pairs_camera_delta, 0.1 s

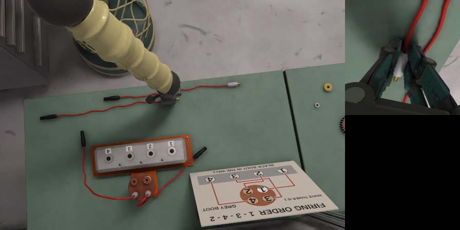R -19 -62 1180, -1 18 98, -15 -97 17, 16. Camera 1175, 0 -18 -98

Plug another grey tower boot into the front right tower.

position x=-3 y=+6 z=-15 rotation rx=-2.5 ry=-2.4 rz=-1.7 grip=-16
